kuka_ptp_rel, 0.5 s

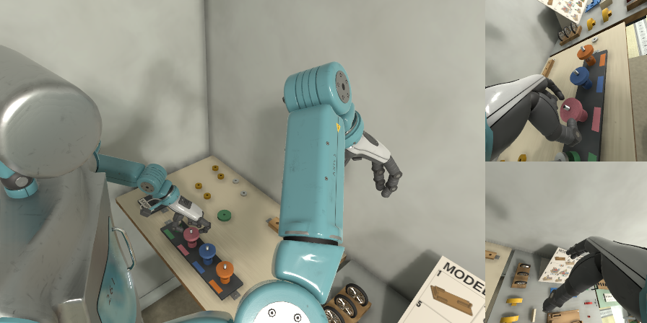R joints 102 6 -55 75 51 -108 53, 552 -30 1295, 0 0 -100, 100 0 0, 96, tips 15 -12 123, 21 106 124, 4 106 125. L joints -39 47 10 133 34 -48 10, 286 323 864, 0 0 -100, -96 29 0, 30, tips 16 -16 107, 17 -78 108, 6 -45 63. Torso joints 371. Base. Camera 261 -415 1670, 19 79 -59, 98 -22 3

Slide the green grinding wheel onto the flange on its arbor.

L: PTP_REL {A1 5.70, A2 7.38, A3 1.42, A4 -7.29, A5 10.29, A6 1.59, A7 -2.28}
L: GRIP(34.7)
L: SET_thumb({thumb_x -0.8, thumb_y 2.1, thumb_z 2.7})
L: SET_index({index_x -1.0, index_y -2.1, index_z 3.2})
L: SET_middle({middle_x 0.0, middle_y 1.2, middle_z 9.9})
